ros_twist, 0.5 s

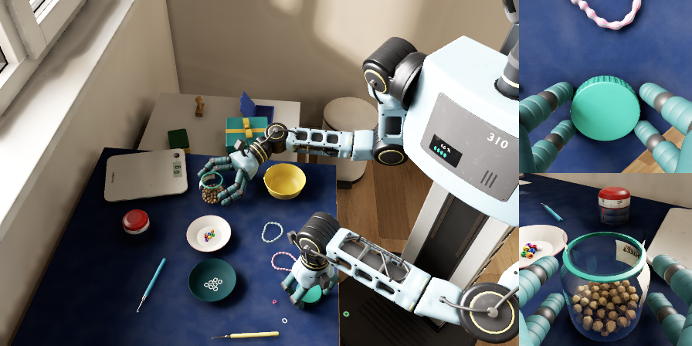R 397 -466 34, 97 -2 -26, -2 -100 0, 76, tips 19 -46 131, 19 46 131, -19 46 131, -19 -46 131. L 400 -95 15, 0 0 -100, -98 17 0, 53, tips 19 35 131, 19 -34 131, -19 -34 131, -19 34 131. Camera 802 208 945, -43 -52 -74, -77 63 1

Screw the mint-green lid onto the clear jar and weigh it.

right_twist: {linear: {x: 0.000, y: 0.000, z: 0.000}, angular: {x: 0.00, y: 0.00, z: 0.00}}
right_gripper: {position: 0.066}
right_thumb: {thumb_x: 0.000, thumb_y: 0.010, thumb_z: 0.000}
right_index: {index_x: 0.000, index_y: -0.011, index_z: 0.000}
right_middle: {middle_x: 0.000, middle_y: -0.009, middle_z: 0.000}
right_ring: {ring_x: 0.000, ring_y: 0.011, ring_z: 0.000}
left_twist: {linear: {x: 0.000, y: 0.000, z: -0.001}, angular: {x: 0.00, y: 0.00, z: 0.00}}
left_gripper: {position: 0.048}
left_thumb: {thumb_x: 0.000, thumb_y: -0.009, thumb_z: 0.000}
left_index: {index_x: 0.000, index_y: 0.009, index_z: 0.000}
left_middle: {middle_x: 0.000, middle_y: 0.009, middle_z: 0.000}
left_ring: {ring_x: 0.000, ring_y: -0.009, ring_z: 0.000}
